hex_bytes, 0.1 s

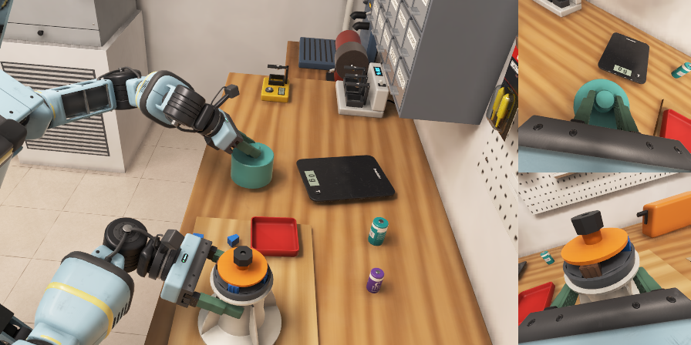R 4 628 490, 95 26 -18, -19 1 -98, 79. L 17 627 907, 71 65 26, 34 0 -94, 34. Base. Camera 729, 3 61 79, 100 -5 0

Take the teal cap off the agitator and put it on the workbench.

8008008008008008005C77C57FE8368038077F26EC800800800
